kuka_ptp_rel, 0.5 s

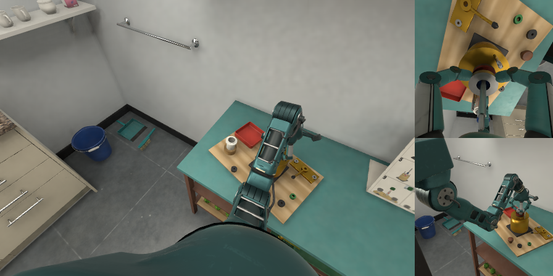R joints 7 36 97 -17 -96 -161, 579 -91 153, 0 0 -100, -84 55 0, 46, tips 0 -32 141, 27 15 137, -27 16 137. Torso joints 650. Base. Camera 101 27 738, 58 22 -78, 35 -93 0

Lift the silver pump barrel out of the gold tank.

PTP_REL {A1 0.83, A2 9.29, A3 -1.65, A4 0.11, A5 -7.21, A6 -2.75}
GRIP(31.2)
SET_thumb({thumb_x 0.0, thumb_y 0.0, thumb_z 0.7})
SET_index({index_x 2.8, index_y 0.3, index_z 1.7})
SET_middle({middle_x -2.9, middle_y 0.4, middle_z 1.7})
